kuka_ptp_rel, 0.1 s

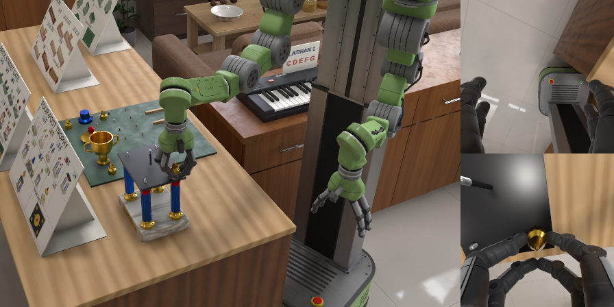R joints -4 17 53 39 124 141 -20, 596 -162 972, -1 -1 -100, -86 51 0, 20, tips 18 -18 146, 18 18 146, -18 6 142, -18 -6 142. L joints 10 -33 59 88 118 150 -162, 384 252 908, 0 0 -100, 0 -100 0, 126, tips 18 74 147, 18 -74 147, -18 -74 147, -18 74 147. Torso joints 761. Base. Camera 1532 731 1956, -65 -49 -58, -63 78 4

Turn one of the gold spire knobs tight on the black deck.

R: PTP_REL {A1 0.63, A2 1.23, A3 -2.78, A4 2.22, A5 -0.35, A6 1.27, A7 11.23}
R: GRIP(5.1)
